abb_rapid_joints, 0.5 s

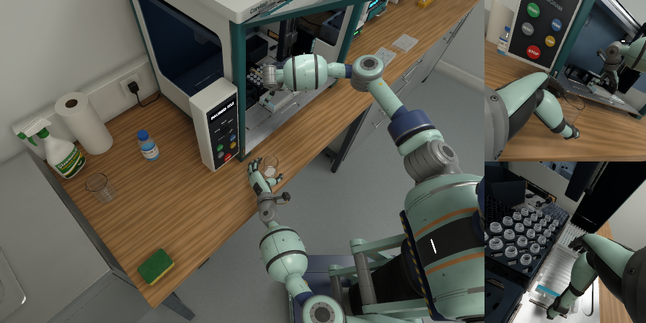R joints 112 76 -123 75 67 -100 135, 426 -706 926, 9 -10 -99, -71 -71 0, 96, tips 15 -25 116, 21 117 118, 4 117 120, -13 114 118. L joints 76 -8 -103 65 14 7 131, 469 -353 912, -45 -78 -42, -80 57 -19, 80, tips 15 1 124, 21 -94 126, 4 -94 125, -12 -95 122. Torso joints 357. Camera 558 215 1826, 1 -55 -84, -100 -1 -1
T_ROB_R: MoveAbsJ [112.1,75.7,-123.3,74.8,66.5,-100.1,134.6], vmax, fine, tool0;
T_ROB_R: g_MoveTo 96.0;
T_ROB_R: Set_thumb [15.1,-25.0,115.7];
T_ROB_R: Set_index [20.9,116.7,118.4];
T_ROB_R: Set_middle [3.9,117.2,120.3];
T_ROB_R: Set_ring [-12.7,114.5,117.5];
T_ROB_L: MoveAbsJ [75.8,-8.4,-103.1,64.7,13.8,7.1,130.6], vmax, fine, tool0;
T_ROB_L: g_MoveTo 79.9;
T_ROB_L: Set_thumb [15.1,0.9,124.2];
T_ROB_L: Set_index [21.0,-94.3,125.5];
T_ROB_L: Set_middle [4.1,-93.8,125.2];
T_ROB_L: Set_ring [-12.4,-95.3,121.5];
Set_torso [357.4];

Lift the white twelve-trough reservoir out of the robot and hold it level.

T_ROB_R: MoveAbsJ [112.0,75.8,-123.2,74.9,66.6,-99.7,134.9], vmax, fine, tool0;
T_ROB_R: Set_thumb [15.1,-23.5,117.1];
T_ROB_R: Set_index [20.9,116.7,118.3];
T_ROB_R: Set_middle [3.9,109.2,124.3];
T_ROB_R: Set_ring [-12.6,116.2,116.9];
T_ROB_L: MoveAbsJ [74.0,-10.6,-102.9,62.2,13.5,7.1,129.6], vmax, fine, tool0;
T_ROB_L: g_MoveTo 80.3;
T_ROB_L: Set_thumb [15.3,1.2,124.2];
T_ROB_L: Set_index [21.0,-94.4,125.0];
T_ROB_L: Set_middle [4.0,-94.0,125.3];
T_ROB_L: Set_ring [-12.5,-95.1,121.6];
